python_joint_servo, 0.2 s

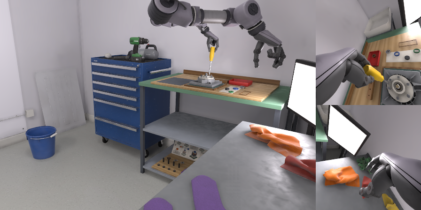R joints -21 28 114 11 -56 26, 380 -400 1119, 0 0 -100, 98 -18 0, 57, tips 15 10 125, 24 83 125, 5 83 125, -11 40 66, -27 38 60. L joints -4 33 96 34 -55 -4, 463 450 1112, -1 2 -100, -99 12 2, 17, tips 14 -30 125, 22 -66 126, 5 -59 125, -12 -43 56, -28 -40 51. Torso joints 795. Base. Camera -197 -1332 1243, 14 95 -29, 99 -14 1
right.servo_j([-0.374, 0.487, 1.996, 0.188, -0.981, 0.451])
right.gripper.move(0.057)
right.move_thumb(0.015, 0.010, 0.125)
right.move_index(0.024, 0.083, 0.125)
right.move_middle(0.005, 0.083, 0.125)
right.move_ring(-0.011, 0.040, 0.066)
right.move_little(-0.027, 0.038, 0.060)
left.servo_j([-0.070, 0.584, 1.682, 0.601, -0.964, -0.070])
left.gripper.move(0.017)
left.move_thumb(0.014, -0.030, 0.125)
left.move_index(0.022, -0.066, 0.126)
left.move_middle(0.005, -0.059, 0.125)
left.move_ring(-0.012, -0.043, 0.056)
left.move_little(-0.028, -0.040, 0.051)
torso.move(0.795)
base.move(0.000, 0.000, 0.000)

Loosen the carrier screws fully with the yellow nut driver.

right.servo_j([-0.373, 0.487, 1.996, 0.187, -0.982, 0.450])
left.servo_j([0.045, 0.666, 1.554, 1.069, -1.101, -0.744])
left.gripper.move(0.002)
left.move_thumb(0.020, -0.068, 0.107)
left.move_index(0.020, -0.035, 0.113)
left.move_middle(0.005, -0.047, 0.120)
